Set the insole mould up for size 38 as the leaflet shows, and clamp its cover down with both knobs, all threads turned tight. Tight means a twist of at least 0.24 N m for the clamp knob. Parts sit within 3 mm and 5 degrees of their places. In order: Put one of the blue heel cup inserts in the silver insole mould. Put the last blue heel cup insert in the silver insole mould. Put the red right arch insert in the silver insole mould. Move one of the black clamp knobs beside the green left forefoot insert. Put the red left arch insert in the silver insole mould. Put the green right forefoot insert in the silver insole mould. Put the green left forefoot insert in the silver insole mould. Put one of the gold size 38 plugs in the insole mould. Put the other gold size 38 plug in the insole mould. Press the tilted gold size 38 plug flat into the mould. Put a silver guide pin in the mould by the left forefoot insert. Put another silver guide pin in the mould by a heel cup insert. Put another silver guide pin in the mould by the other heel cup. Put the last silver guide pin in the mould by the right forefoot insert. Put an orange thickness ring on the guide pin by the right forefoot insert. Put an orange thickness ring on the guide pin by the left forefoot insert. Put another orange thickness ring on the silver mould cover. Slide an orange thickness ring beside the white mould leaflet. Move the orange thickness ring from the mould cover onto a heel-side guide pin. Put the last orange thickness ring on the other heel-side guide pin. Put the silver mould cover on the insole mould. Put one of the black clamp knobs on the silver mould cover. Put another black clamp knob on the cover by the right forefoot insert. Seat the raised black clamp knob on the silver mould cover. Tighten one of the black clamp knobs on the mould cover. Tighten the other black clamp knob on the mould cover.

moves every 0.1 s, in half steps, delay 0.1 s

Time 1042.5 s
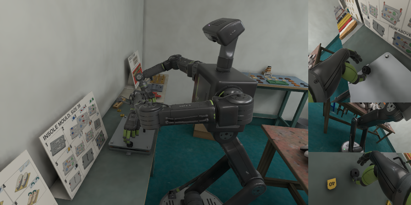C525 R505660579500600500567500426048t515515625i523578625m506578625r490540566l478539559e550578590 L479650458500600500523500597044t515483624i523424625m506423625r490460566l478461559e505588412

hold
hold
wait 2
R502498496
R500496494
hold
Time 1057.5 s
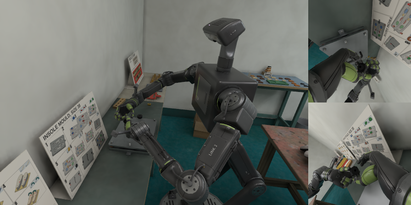C525 R472625474524514404403504476042t515519625i524576625m507576625r490540566l479539559e538606577 L475629465471486595504401487027t515475624i523433625m507435625r490457557l478458552e538620358

R508500476t500498500i500499500m500499500r500500501l500500501
R505500482
R503500489m500501500e500512494
R503498494
hold
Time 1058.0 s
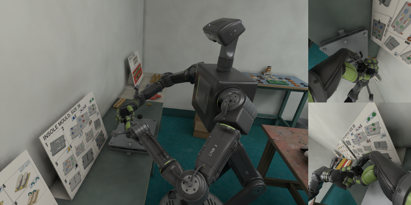C525 R473626469523514404403505477040t515520624i524574625m507574625r490540566l479539560e537608575 L475629465471486595504401487027t515475624i523433625m507435625r490457557l478458552e538620358

hold
hold
R504500496t500505500i500495500m500496500
R505500493
Rt500505500i500495500m500495500
Rt500504500i500495500m500496500
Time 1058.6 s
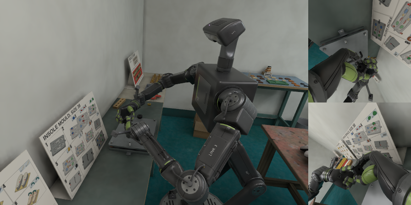C525 R473626469523514404403505477032t515523624i524570625m506571625r490540566l479539560e536608575 L475629465471486595504401487027t515475624i523433625m507435625r490457557l478458552e538620358

Rt500499500i500495500m500496500
Rt499500500i500499500m499500500
Rt500505499i499498499m500499499r500500499l500500499
Rt501511498i499497499m500497499r500500497l500500497
Rt501510498l501500497
Ri500495499m500496499r500500497
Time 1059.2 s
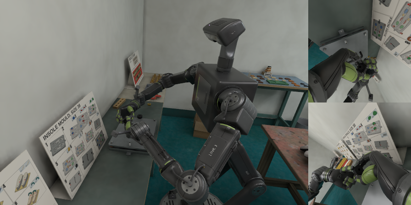C525 R473626469523514404403505477028t515525624i524568625m506568625r490540565l479539559e536608575 L476629465471486595504401487027t515475624i523433625m507435625r490457557l478458552e538620358

Rt501507499r500500497l501501497
Rt501505499i499496499m500497499r500500497
Rr500500497l500500498
Rr500501498l500501498
Rt501506499 Lt501494499i500504499m500502500r500500499
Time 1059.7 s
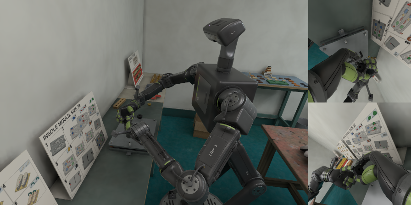C525 R473626469523514404403505477028t515525624i524568625m506568625r490540560l479540554e536608575 L476629465471486595504401487027t515475624i523433625m507435625r490457557l478458552e538620358

Lt500498500i500501500m500501500
Lt500501500i500499500m500499500r500500501
Lt500503500i500497500m500497500r500500501
Lt500505500i500495500m500495500
Lt500507500i500492500m500490500r500502503l500502503
Lt500504500i500494500m500492500r500502504l500501503
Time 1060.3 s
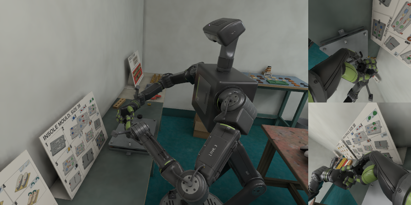C525 R473626469523514404403505477028t515525624i523568625m506567625r490541559l479541553e536608575 L476629465471486595504401487036t515480624i524428625m507430626r490458557l478458552e538620358

Lr500502504l501502505
Lr500502503l500500503
Lr500501503l500500503
hold
Lr500500502
Lr500499502l501500501
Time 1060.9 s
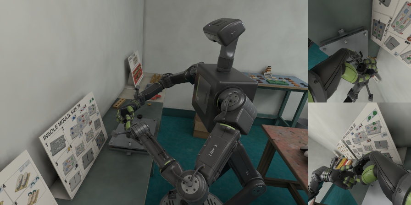C525 R473626469523514404403505477028t515525624i523568625m506567625r490541559l479541553e536608575 L476629465471486595504401487045t515483624i524424625m507423626r490461564l478460558e538620358

L503498497
L505500493l501501501
L508500485
L511502474
L515504460
L515504451497502500500
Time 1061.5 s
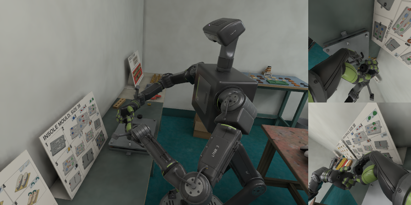C525 R473626469523514404403505477028t515525624i523568625m506567625r490541559l479541553e536608575 L477629461471486595504401487045t515483624i524424625m507423626r490460566l479461559e540620356

L514502453486506502500
R501498499501500501500 L511500458470512506500
R502502496510494508500e492498497 L506498456456518508500
R502508493519486518500 L504498453449520509500
R503510489528480525500 L500498449440522511500
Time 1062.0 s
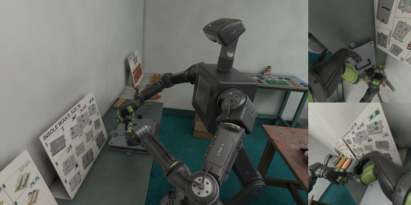C525 R473627468526520405403502474028t515525624i523568625m506567625r490541559l479541553e536608575 L480631448481509598508401511045t515483624i524424625m507423626r490460566l479461559e542612349

R506512486532476530500 L497498446434526511500
R508514485538472533500 L491496446429528511500
R509516483542468537500 L487498450427528512500
R509514481545466540500 L484498452426528513500
R511516479546466542500 L484500452424528512500e446446536
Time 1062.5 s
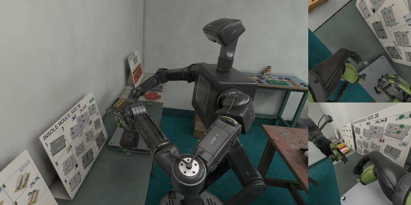C525 R475633465535558427415487449028t515525624i523568625m506567625r490541559l479541553e526599572 L478634434499564577527426562045t515483624i524424625m507423626r490460566l479461559e530598350

R511518479546466542500 L484502455427528512500
R514522479546466542500 L485502460430526512500
R512524481546468542500 L489504464434524511500e461456538
R511524482543468539500i500497500r499501499 L492504467441522510500e466436534
R511526485539470537500 L493502471451518509500e472430531
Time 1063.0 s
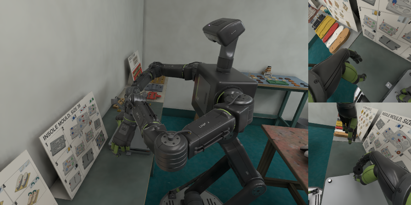C525 R477641461522592469440488421028t515525624i523568625m506567625r490541559l479541553e513586563 L474636420503597524551478583045t515483624i524424625m507423626r490460566l479461559e518585360

R511528488535474533500 L496502474461514508500e479440527
R509526492531478528500 L499502484477508505500e486466518
R506522495524482524500
R504512496513490515500 L503498500
hold
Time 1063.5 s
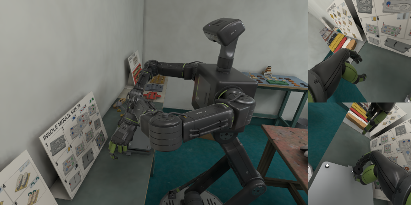C525 R478648460500600499460499408028t515525624i524568626m506567625r490542558l479541553e506581554 L473637415500600500559500581045t515483624i524424625m507423626r490460566l479461559e514573365

hold
hold
hold
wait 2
R503506500t501508499i500496499
R504512499r500501499l500500499
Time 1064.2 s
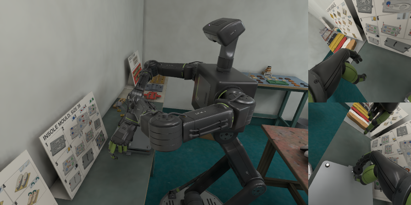C525 R478649460500600500460500408028t515525624i524568626m506567625r490542558l479541553e505581553 L473637415500600501559500581045t515483624i524424625m507423626r490460566l479461559e514573365

R504512499t501509498i500495498m499496499
R501508499i499495499r500501498
R501508499
R503508500
R503512500501500499500t500509498l500501499
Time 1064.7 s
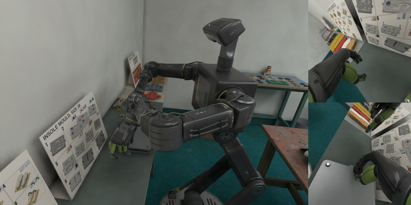C525 R478651460499600500460499408027t516526624i524568626m505567625r490543557l478541552e505583552 L473637415500600501559500581045t515483624i524424625m507423626r490460566l479461559e514573365

R501516501t500510498i499494498
R503518500t500511498i499493498
R503510500t501508499i500495499m501498500
R504504499
R504502499t502509498
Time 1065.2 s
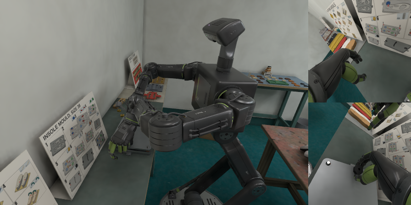C525 R478655460500600500460500408027t514525625i524567625m506566625r490543556l478542551e505585552 L473637415500600501559499581045t515483624i524424625m507423626r490460566l479461559e514573365

Rt502511497i499495499m500497499
Rt502512497
Rt502513497m500496499
Ri499494499
Rt503513497
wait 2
Rt501506499i499497499m500498499
R504496499t499500500i500501500m500500501
R504482499t500498500i500502500m500502500
R504464502500498500500t500496500i500504500m500504500
R504448513500488500500t501492500i500509500m500509499r500499502l500499501
R504444531500476500500t501494500m500509500r500499504l501498505
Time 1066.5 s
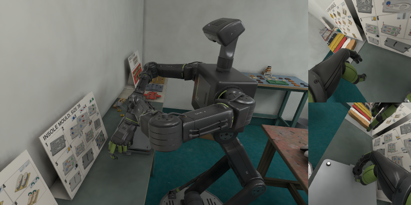C525 R478652460500600500461500408032t514522625i524569626m506569625r490543556l478542551e505583552 L473637415500600501559499581045t515483624i524424625m507423626r490460566l479461559e514573365

R508458560500462500500t501497500i500504500m500505500l500499503
R512474581500452500500r500497504l501498503e540500559
R512484594500442500500r500499505l501498503e545536556 L504500513e489494512
R516494604501430499500e544546546 L507502534e484484536
R517500614500422497500r500501503 L508504560500496500500e470478562
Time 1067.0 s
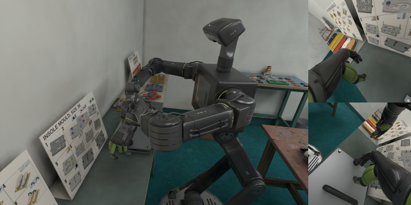C525 R480642476499600500497500400045t515517625i524576626m506576625r490540563l479539556e514581565 L473637416500600501559499581045t515483624i524424625m507423626r490460566l479461559e514573366

R518500618500416497500r500500502l500500501 L514508590500492500500e461480592
R519500623501414499500l500500501 L517510611500490500500e461512608
R519498623501414499500 L519512620500490500500
R519502623503420497500l500501501 L521518619500490500500
R517506611503432497500e509486510 L519524604500490500500
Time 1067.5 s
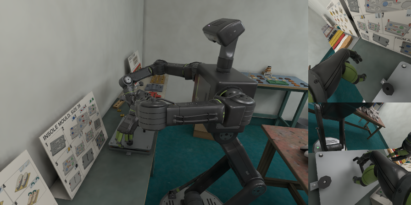C525 R485642507499600499566500425045t515517625i524576626m506576625r490540566l479538558e521584572 L476640440500600500553500585045t515483624i524424625m507423626r490460566l479461559e505573389

R515512594503448497500 L516532583500492500500e499546585
R511520560503466497500 L508536547e505556550
R508526530504484499500 L505534517e506548519
R505518509503494500500 L503520500e504528504
hold
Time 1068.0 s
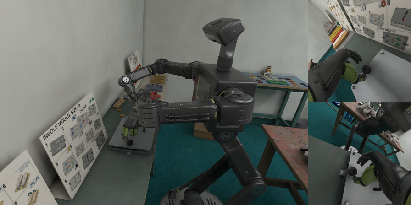C525 R488646528500600499591499458045t515517625i524576626m506576625r490540566l478539559e523583574 L479648459500600499548500588045t515483624i524424625m507423626r490460566l479461559e504585408

hold
R501498501
hold
hold
hold
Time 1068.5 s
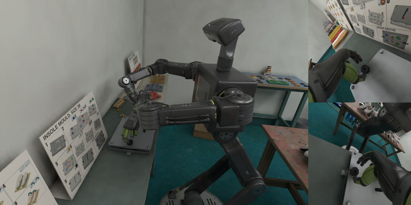C525 R488647528500600500591500458045t515517625i524576626m506576625r490540566l478539559e523583574 L479649459500600500548500588045t515483624i524424625m507423626r490460566l479461559e504586408

R503512500t500506500i499494500m500495500 L503514500t500495500i500505500m500506500e504522504
R503528500 L503528503e507536507
R503532500t500505500i500494500m500495500 L501534501i500505500m500506500e507532507
R503526500t500505500i500494500m500495500 L501526499t500496500i500505500m500506500e505524506
R501514499t500504500i500494500m500495500 L503516497i500505500m500506500e503512503
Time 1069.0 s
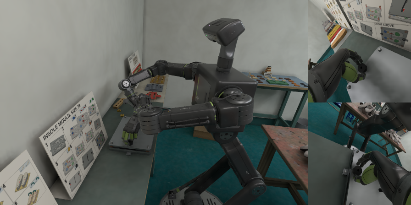C525 R488653529500600500591500458033t515523625i524570626m506571625r490540566l478539559e523585574 L479655459500600500548500588034t515478624i524429625m507430626r490460566l479461559e505591409

Rt500505500i500494500m500495500 Lt500496500i500505500m500503500
Rt500503499i500498499m500499499 Lt500499500i500501500
R501498499500502500500t500508498i499497499m500498499r500500498l501500499 L503498500500502500500t501495499i499502499m500503498r500500499
R501500499500520500500t500512497i499495498m500496498r500500497l501500497 L503498500500520500500t501491498i499504499m499505498r500500497l500500497e501504489
R501498499501542501500r500500497 L501498499500546500500t501489498i499506499m499506498
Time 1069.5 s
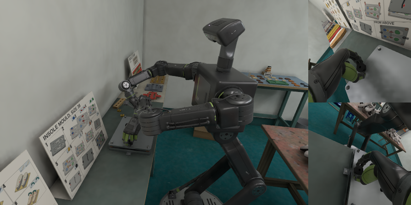C525 R488654529500600500588499453027t515525624i524567626m506569625r490540564l479539558e523586574 L479656459500600500553500585028t515475624i523432625m506432625r490460565l479461558e506593408

R503498497501572501500t501511497i499493498m500494498r500500497l501500497 L501498499501576501500r500500497l501500497
R503498497501596501500r500500497 L500498500500602500500r500500497l501499498
R501498499500606500500r500500497l500501498e574486549 L500498500500614500500t500490498l501499498
R500498500500608503500r500500497l500500498 L500498500500616500500i500505498r500500497l500500498
R500498500500610503500 L501500499500616500500l500500498
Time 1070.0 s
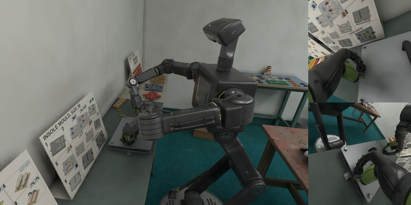C525 R488654528501600500534500406027t515526624i524566625m506568625r490540560l479540554e535585583 L479656459500600500598500521027t515475624i523433626m506433625r490460561l479460555e505587393

R500498500500608503500r500501497l500501498 L501500499500614500500r500499497l500500498e520462417
R499498501501592501500 L500498500501598499500
R500496503501578501500 L500498500501584499500l500499498
R500496503500570503500r500501499l500501499e525492507 L503500500501574499500e505454482
R499496501500554503500 L503498500500556500500r500499499
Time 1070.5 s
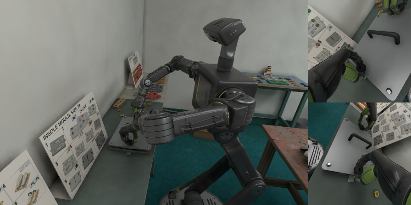C525 R488655528501600500445501416027t515526624i524566625m506568625r490541557l478541552e555579591 L479656459500600500572500431027t515476624i524433625m506434625r490459557l478459551e509574374

R500496503500534503500 L501498501500538500500
R501496501501524501500t501511498r499501499 L501498501501528499500
R500496500503522500500 L503498500503524500500t499489497r499499499l500499500
R499496501503524500500 L503500500501524501500e495462524
R501496501501524501500 L506500500500526500500
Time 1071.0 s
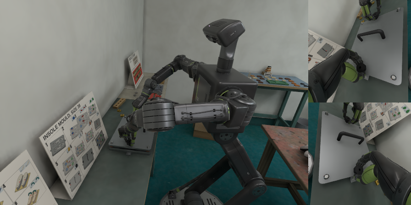C525 R488655528501600499427500432027t516526624i524566625m506568625r490542556l478542551e557579592 L479656459500600500552500415027t515476624i524433625m506434625r490458556l478458551e509567376

R501496501501522501500 L501498501500524500500e494458535
R501496501501522501500 L501498501500522500500e501522489
R501496501503524500500 L501498499500524500500e506560459
R500496500503528500500 L503498497501532499500i499502500m501502499r500499500e508574461
R500496500503538500500e497504500 L503498500500542500500e510586467
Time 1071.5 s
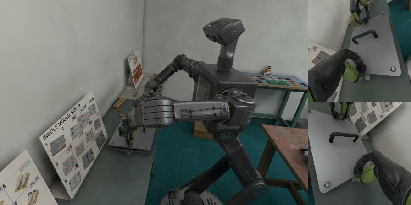C525 R488655528501600500414500449027t516526624i524566625m506568625r490542556l478542551e558578592 L479656459500600500531500405027t514476624i524434625m506435625r489458556l478458551e509566378

R501496501501546501500 L503498500500550500500e511594479
R501496501500548500500 L504498499500552500500e510588493
R501496501500552500500 L504496499501556499500e507578510
R500496500501570501500 L503498500500574500500
R500496500501590501500 L503498500500598500500
